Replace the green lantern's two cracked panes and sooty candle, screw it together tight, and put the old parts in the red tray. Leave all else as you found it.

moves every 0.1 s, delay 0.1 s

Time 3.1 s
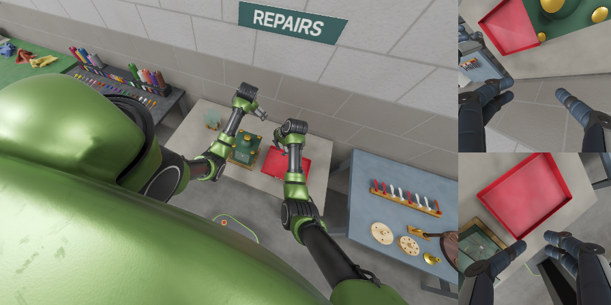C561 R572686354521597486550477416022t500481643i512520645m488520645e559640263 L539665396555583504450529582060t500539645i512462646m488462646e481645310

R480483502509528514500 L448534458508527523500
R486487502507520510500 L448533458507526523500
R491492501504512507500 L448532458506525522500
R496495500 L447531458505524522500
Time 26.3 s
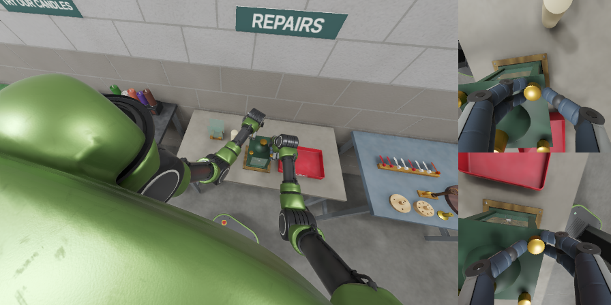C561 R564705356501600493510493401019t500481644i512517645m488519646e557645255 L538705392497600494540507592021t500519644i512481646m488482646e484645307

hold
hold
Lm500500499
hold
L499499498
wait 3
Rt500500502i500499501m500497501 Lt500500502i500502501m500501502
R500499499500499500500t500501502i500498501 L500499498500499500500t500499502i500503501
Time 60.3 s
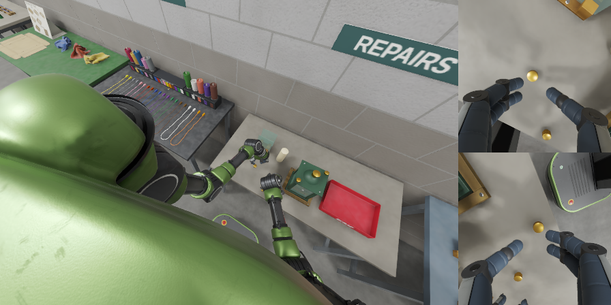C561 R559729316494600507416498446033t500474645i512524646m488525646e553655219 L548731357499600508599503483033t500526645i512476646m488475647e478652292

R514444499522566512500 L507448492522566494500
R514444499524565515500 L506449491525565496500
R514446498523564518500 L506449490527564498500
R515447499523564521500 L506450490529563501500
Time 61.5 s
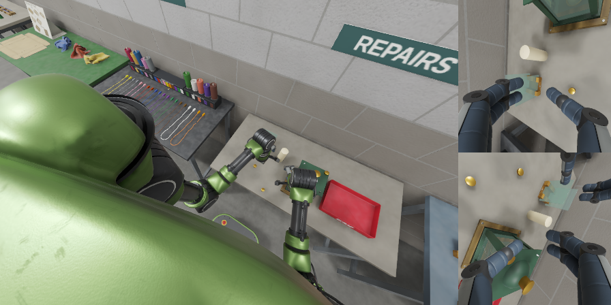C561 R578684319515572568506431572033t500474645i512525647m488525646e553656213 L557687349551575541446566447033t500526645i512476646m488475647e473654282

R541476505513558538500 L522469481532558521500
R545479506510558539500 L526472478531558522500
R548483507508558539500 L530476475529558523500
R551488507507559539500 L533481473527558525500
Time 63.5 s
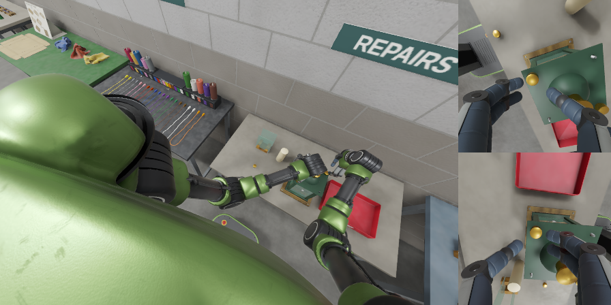C561 R639693328503600502461503408034t500474645i512525647m488525646e578646244 L596693318504600500585497553033t500526645i512476646m488475647e498646283

R497521498507505495500 L496520499503504492500
R499524500499502500500 L499523500500501501500
R501524501492500505500 L501523501497500509500
R501520502489500508500 L502520502495500514500
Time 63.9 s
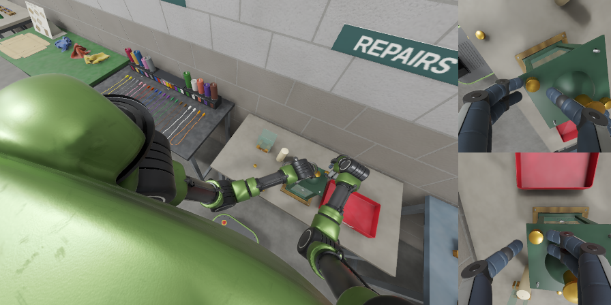C561 R639699329508599509455512412034t500474645i512525647m488525646e574649239 L596700319512599503587488547033t500526645i512476646m488475647e492650282

R500513501487500510500 L501513501495500516500
R499506500488500509500 L499507500495500515500
R498501499491500507500 L498501499496500511500
hold
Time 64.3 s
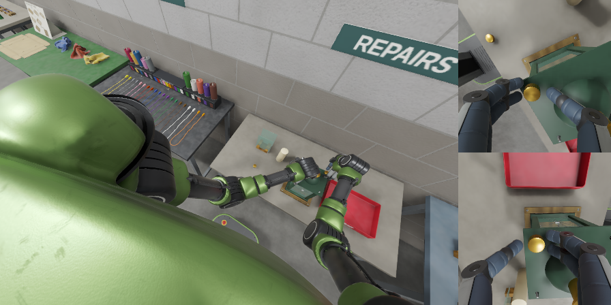C561 R638704328499600496455496411034t500474645i512525647m488525646e577646245 L596704318497600498588504548033t500526645i512476646m488475647e498646284

hold
hold
hold
hold
hold
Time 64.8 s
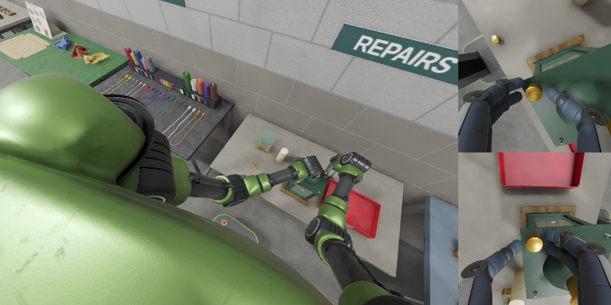C561 R639704328496600493455492411034t500474645i512525647m488525646e580644248 L596704318493600496588508547033t500526645i512476646m488475647e502644285

hold
R498499501 L499500500
hold
hold
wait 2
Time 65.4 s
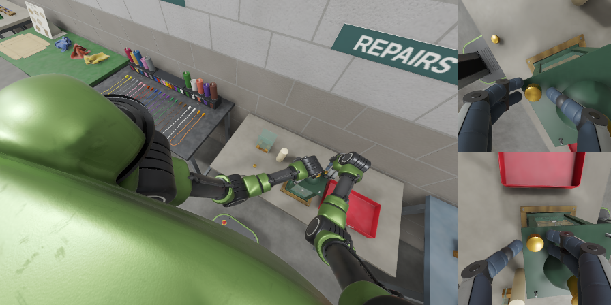C561 R638704329496600493455492411034t500474645i512525647m488525646e580644248 L596704318493600496588508547033t500526645i512476646m488475647e502644285

R500499499t500508500i500491500m500492500 L499500499t500492500i500508500m500509500
R501500499t500512500i500488500m500488500 L499500498t500489500i500511500m500512500
R501500499500499500500t500506500i500495500m500495500 L499500497t500496500i500502500m500502500
R500500499500498500500t500508497i500493497m500493498 L499500498500499500500t500492497i500506498m500507497
R499500499500497500500t500517492i500487494m500487495 L499500499500497500500t500484493i500512495m500514494
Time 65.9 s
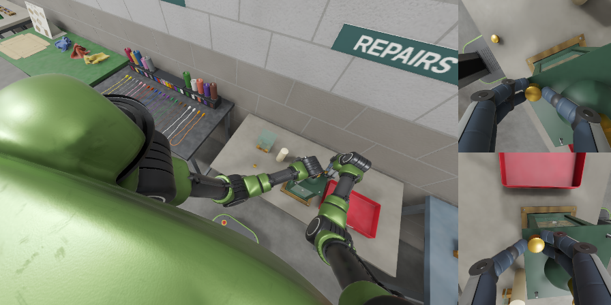C561 R639704328496600493455492411018t500482646i512517647m488518647e580644248 L596704318493600496588508548020t500519645i512482646m488481647e502644285

R499500499500495500500t500527485i500478490m500478490 L499500499500495500500t500480490i500516493m500517493
R499499499500491500500t500527485m500478490 L498499499501491500500t500485493i500510496m500513495
R499498498500485499500i500478491m500477490 L498498499501485500500t500483492i500511496m500515494
R498498498500476499500 L498498499500476500500
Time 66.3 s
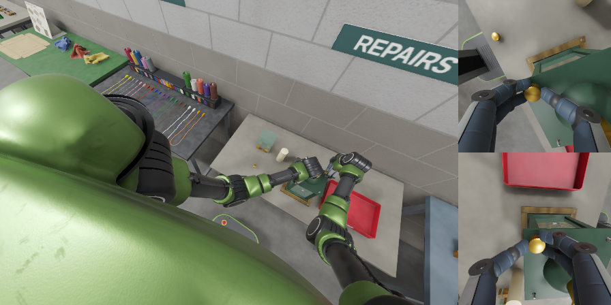C561 R639705328497600493461492408013t500485643i512514645m488516646e580644247 L596705318493600496585508553014t500516643i512486645m488484646e502644285

R498498498500466500500 L498498499500466500500t500481491i500513495m500517493
R498498498500451500500 L497498499500451500500t500478489i500515494m500519492
R498498498500438500500 L497498499500438500500t500476488i500517493m500522491
R498498498500428500500 L497498499501428500500t500474486i500518492m500522490
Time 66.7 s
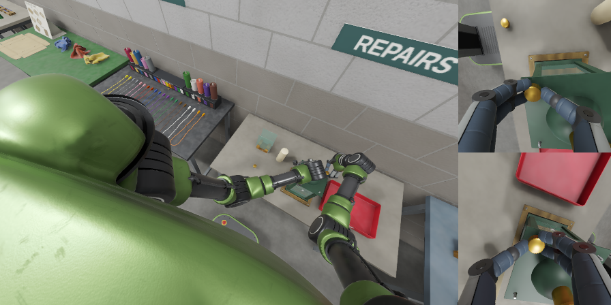C561 R639705328500600491496491400013t500484644i512513646m488515646e582643248 L596705317495600493560509579013t500516643i512487645m488484645e504643284

R498498498501423500500 L498498499501424500500
R498498498501421501500 L498498499502422500500
R499498498501421501500 L498498499501421500500
R499498498500420501500 L498498499501420501500
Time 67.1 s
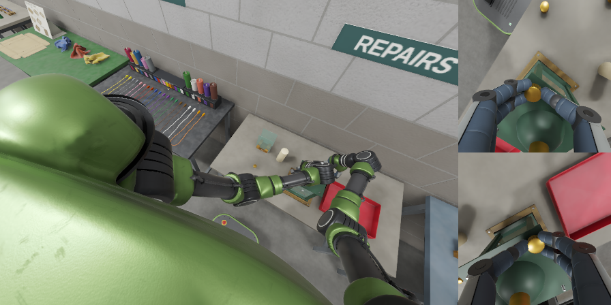C561 R639705328507600493567490426013t500484644i512513646m488515645e589638253 L596705317502600491487509599012t500515643i512487645m488484645e512638284

R499498497500420501500 L498498499501420501500
R499498498500420502500 L498499500501421501500
R500498497499421502500 L499499500500421501500
R500498498499421501500 L499498500500421501500
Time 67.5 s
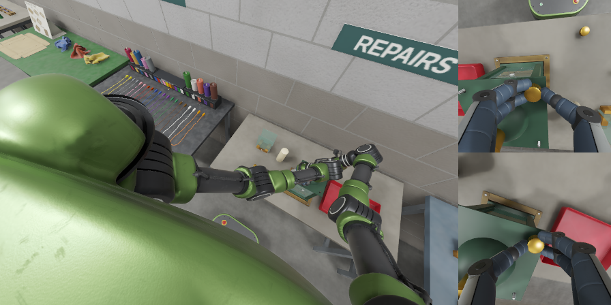C561 R639705328510600500600490499013t500484644i512513646m488514645e596629262 L596705318508600495419509558012t500515643i512487645m488484645e523629288

R500498497499421501500 L499498499499421501500
R500498497499420501500 L499498499499420501500
R500498498498420500500 L499498499499420501500
R501498498498420500500 L499498499498420501500
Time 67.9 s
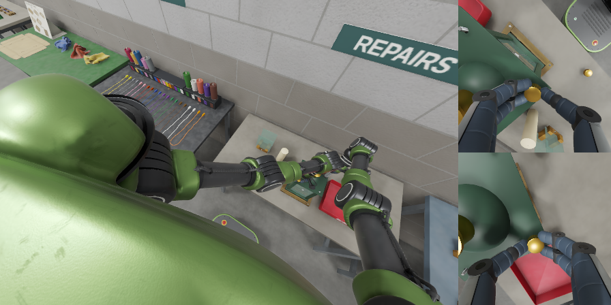C561 R639705328506600507569491572013t500484644i512513646m488514645e598619271 L596705317509600503403510480012t500515643i512487645m488484645e530621294

R501498498498421499500 L499498499498421501500
R501498499499421499500 L499498499498421500500
R501498499499421499500 L499498499498421500500
R500498499499420499500 L499498500498420499500
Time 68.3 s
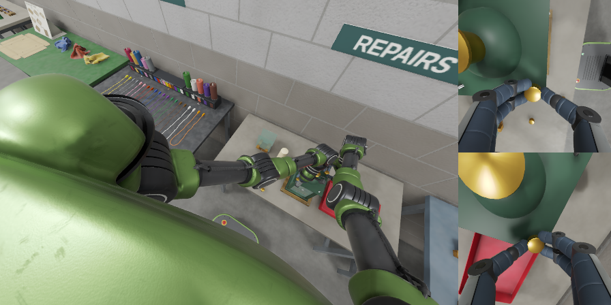C561 R639704328499600509494491599013t500484644i512513646m488514645e593622272 L596705317504600508448509415012t500515643i512487645m488484645e526623297

R500498500499420498500 L498498500498420499500t500475487m500522490
R500498500499420498500 L498498500499420499500
R500498501499420498500 L498498500499420499500
R500498501500420498500 L498498500499420499500
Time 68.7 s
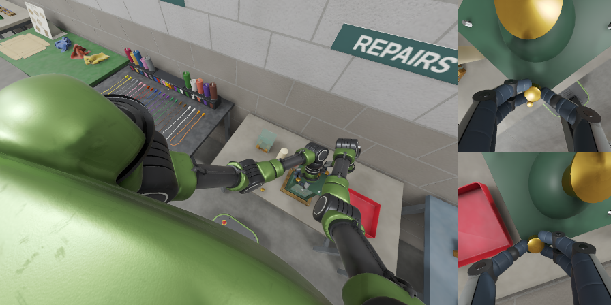C561 R639704328492600506423490563013t500484644i512514646m488514645e584633264 L596705318497600509527510404012t500515643i512487645m488484645e515633296

R499498501500420498500 L497498500499420498500
R499498501501421498500 L497498500499421498500
R498498501501423498500 L497498500499422498500
R498498500501432498500 L497498499499431498500
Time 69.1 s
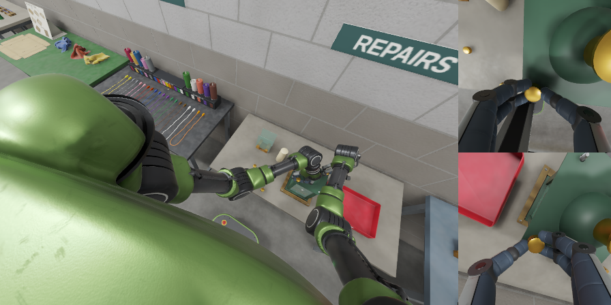C561 R638704328490600498401490486013t500484643i512514646m488514646e579641255 L596705318491600504589510455012t500515643i512487645m488485645e505641291

R499498500501444498500 L498498499500443498500
R499498500501462498500 L498498499500462498500
L498498498
hold
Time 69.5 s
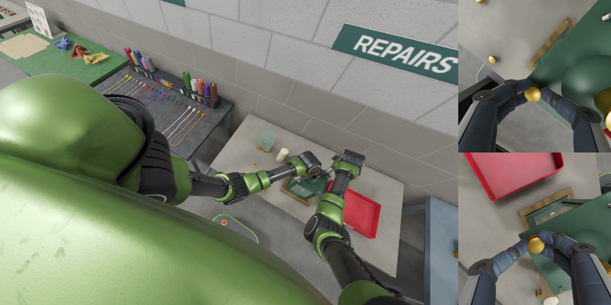C561 R639704328494600494425492435013t500484643i512514646m488514646e578644249 L596705318492600499599509510012t500515643i512487645m488485645e502644287

hold
hold
hold
L498499499
hold
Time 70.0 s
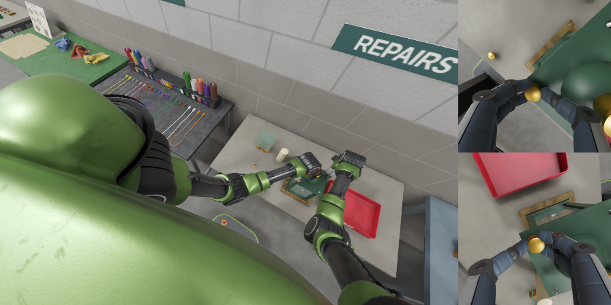C561 R639704328494600494428492431013t500484643i512514646m488514646e578644248 L596705318492600499598508515012t500515643i512487645m488485645e501644286

hold
Rt500526487i500479489
hold
hold
L499499499
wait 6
R500498499500501500500t500515494i500488495m500488495 L499498498t500486494i500510496m500513495
R500498498500502500500t500501500i500499500m500499500 L499498497500502500500t500499500i500501500m500501500
R500497498500504500500t500499500i500501500m500501500 L499497497501504500500t500501500i500499500m500499500
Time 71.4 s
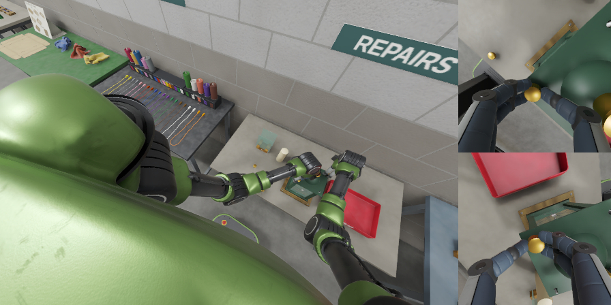C561 R639704328494600494427492432014t500484644i512514646m488515646e579644249 L596705318492600498599508515013t500516643i512487645m488484646e502644286

R500497498500508500500t500498500i500502500m500502500 L499497497500509500500t500502500i500498500m500498500
R500497498500518500500t500497499i500503499m500502499 L499497497500518500500t500502500i500498500m500498500
R499497498500530500500 L498496497500531500500
R499497498500547500500i500502500 L498496497500548500500t500501499
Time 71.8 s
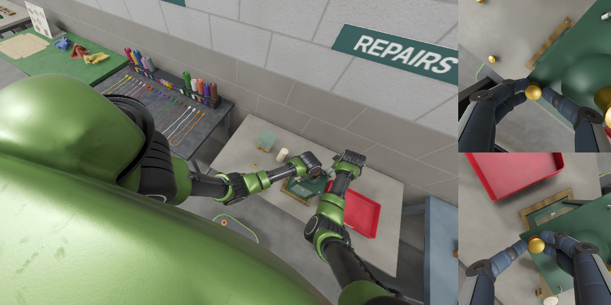C561 R639704328493600495418492443021t500480643i512517645m488519646e579644249 L596704317491600500600509500020t500519644i512483646m488481646e502644287

R499497499500562500500t500501500 L498497498500562499500t500500499i500500499
R499496499500572499500 L499497499500572499500
R500496500500578499500t500500501i500503500m500502500 L499497500499577499500
R500497499500580498500t500498501 L500497499499579499500i500501499
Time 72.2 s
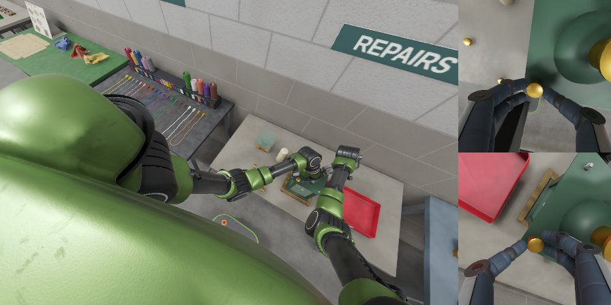C561 R639703328491600500400491497021t500481643i512518646m488519646e579641254 L596703317492600505583509446021t500520643i512483645m488481646e504642290

R500497499500580498500m500502501 L499497499499580499500
R499497498499580499500t500498501i500502501 L499497498499580499500i500501500
R499497498499580499500t500498501m500501501 L498497498499580500500t500499500
R498497498499580500500t500498501 L497497498499580500500
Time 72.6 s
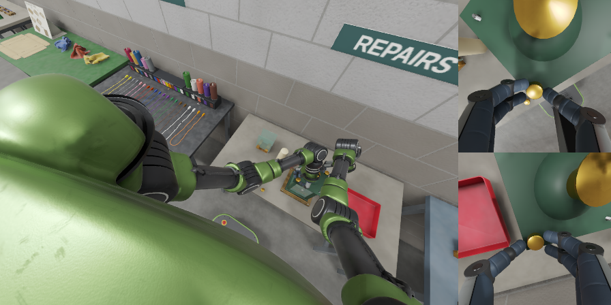C561 R639703328494600507431491572026t500479645i512521646m488522646e583634262 L596703317499600509516509402020t500520643i512483644m488481646e513635295

R498498497499580500500 L497498498499580501500
R497498498499580500500 L497498499499580501500
R497498498499580500500t500499500 L497498499499580501500t500499500
R497497498498580500500 L497498499499580501500
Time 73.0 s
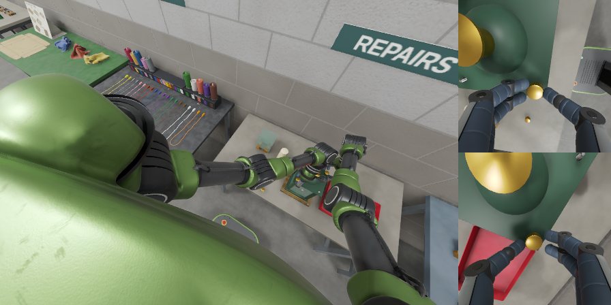C561 R639703328501600510507490599028t500477645i512522647m488522647e591624270 L596703317506600507438510422020t500520644i512484645m488481646e523625296

R497497497499580501500 L496498500500580501500t500498500
R497497498499580501500 L497498500500580501500
R497498498500580501500 L496498501501580501500
R497498499500580501500 L497498500501580501500t500497499
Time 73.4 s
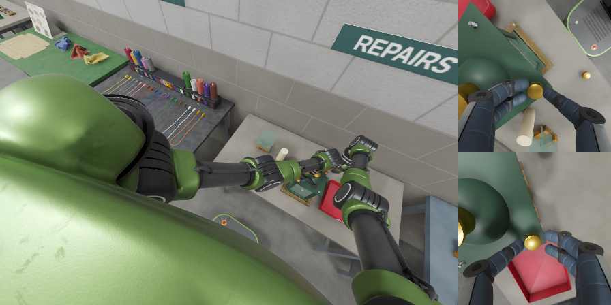C561 R639703328508600505584491553028t500476645i512522647m488522647e597621269 L596703317509600499401509504021t500520644i512484645m488481646e528622292

R497498499500580501500 L498498501501580501500
R497498500500580501500 L498499500501580501500
R497499500501580501500 L499500501501580501500t500497499
R497500500501580501500 L499500500502580500500t500496499
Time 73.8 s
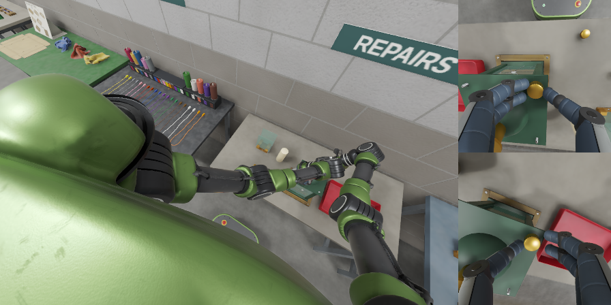C561 R639703328510600498598490484029t500476645i512522647m488522647e596628263 L596703318507600493428509569021t500520644i512484645m488481646e523629288

R498501500501580501500 L499501500502580500500
R498501500501580501500 L499501500502580499500
R498501500502580500500 L500501500501581499500t500497499
R498501500502580500500 L500502499501581499500
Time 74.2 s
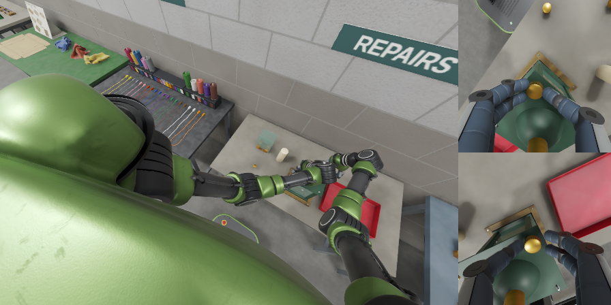C561 R639703328505600492554490416029t500476645i512522647m488522647e589637254 L596704318499600491503509600020t500519644i512484645m488481646e513638284

R499501500502578499500 L500502499501579499500
R499500501502569499500 L500502498501569498500t500497499
R499500502502556499500 L500502498500557498500
R499500502502537499500 L500501499500538498500
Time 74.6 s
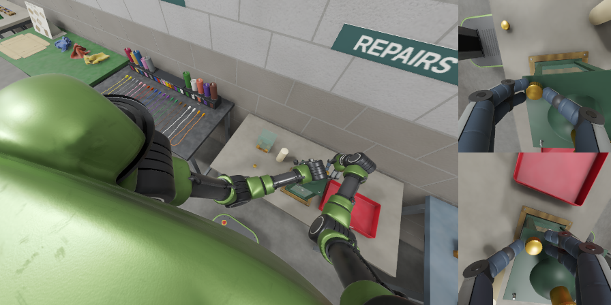C561 R639704328498600491479491403029t500476645i512522647m488522647e582643248 L596704318493600495573509568019t500519643i512484645m488481646e504643284

R499499501501521500500
Lt500498499
L499500499499503499500
hold
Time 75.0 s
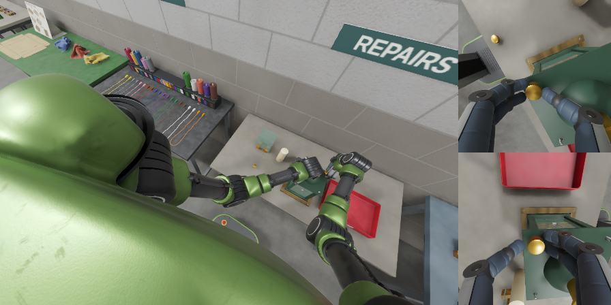C561 R639704328496600493455492411029t500476645i512522647m488522647e580644248 L596704318493600497588508548019t500518643i512483645m488481646e502644285

Lt500499500
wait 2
Lt500499500
R498499499 Lt500500499
L498499499t500501500
hold
R498499499 L498499499
R498499499
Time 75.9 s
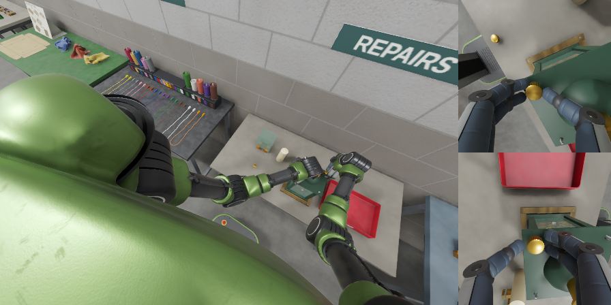C561 R639704328496600493455492411029t500476645i512522647m488522647e580644248 L596705318493600496588508547020t500519643i512483645m488481646e502644285

hold
Lt500499500
hold
Rt500505500i500495500m500495500 Lt500504502i500497501
R498499499500499499500 L498499500500499500500t500499500i500501500m500504499
R498499500500498499500i500495500m500495500 L498499500500497500500t500495499i500504500m500506499
R498499500500495500500t500501500i500499500m500499500 L498499501500495500500t500493498i500505499m500506498
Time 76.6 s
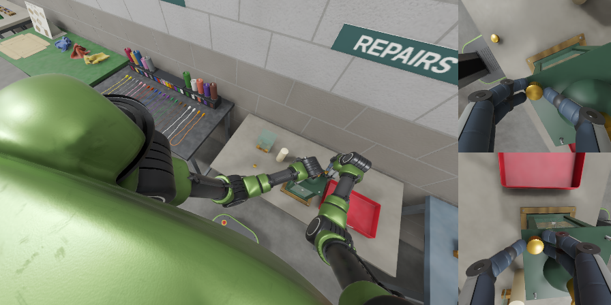C561 R639704328497600493456492411020t500480645i512518647m488518647e580644248 L596705318493600496587508548019t500519644i512484645m488484645e502644285

R498499500500488500500t500504499i500497499m500497499 L498499501500487500500t500493498i500505499m500505499
R498499499500476500500t500510496i500493497m500493497 L498499501500476500500i500505499
R498499499500461500500t500515494i500489496m500488496 L498499500500461500500m500504499
R497499499500445500500m500489496 L497499500500445500500t500492498i500506498m500506498
